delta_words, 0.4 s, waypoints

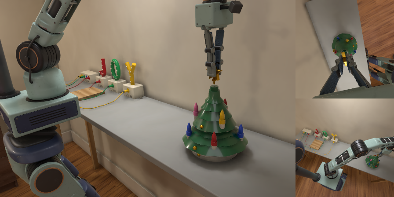R 182 168 708, 0 100 -1, -78 -1 -63, 12. Base. Camera 438, -3 32 95, 100 8 0

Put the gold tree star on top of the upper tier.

R down 9 tipaway 0 close 4 B500500500
